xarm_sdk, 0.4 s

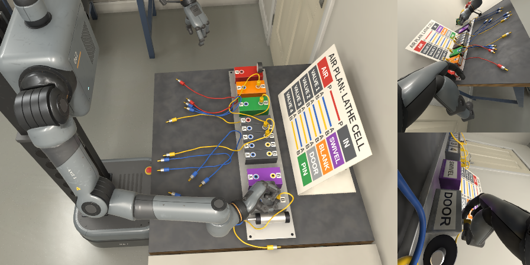R 670 -315 65, 91 -9 -41, 26 89 38, 0, tips 11 36 105, 25 56 110, 6 45 63, -14 43 56. L 437 357 124, 1 1 -100, -57 82 0, 39, tips 17 -8 116, 27 -84 117, 6 -44 75, -13 -40 66. Base. Camera 450 -738 1137, -2 54 -84, 100 -4 -5
right.set_servo_cartesian([670.3, -315.1, 65.3, 137.7, 56.0, 126.4])
right.set_gripper_position(0)
right.move_thumb(11.0, 36.0, 105.4)
right.move_index(24.7, 56.0, 110.0)
right.move_middle(5.6, 45.2, 63.1)
right.move_ring(-13.6, 42.8, 56.4)
left.set_servo_cartesian([437.1, 356.7, 124.3, 180.0, 0.8, -145.4])
left.set_gripper_position(349)
left.move_thumb(16.9, -8.2, 115.7)
left.move_index(27.2, -84.1, 117.1)
left.move_middle(5.6, -44.1, 74.9)
left.move_ring(-13.1, -40.4, 66.3)
base.move(0.0, 0.0, 0.0)

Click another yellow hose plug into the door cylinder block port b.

right.set_servo_cartesian([668.5, -319.1, 53.8, 139.5, 55.6, 127.7])
right.move_thumb(21.0, 54.3, 95.0)
right.move_index(23.6, 33.5, 92.6)
right.move_middle(5.6, 45.2, 63.2)
right.move_ring(-13.6, 42.8, 56.5)
left.set_servo_cartesian([439.9, 353.7, 124.5, 179.7, 0.7, -145.4])
left.set_gripper_position(353)
left.move_thumb(17.2, -7.8, 115.7)
left.move_index(27.4, -84.8, 117.0)
left.move_middle(5.6, -44.2, 74.8)
left.move_ring(-13.5, -40.4, 66.4)
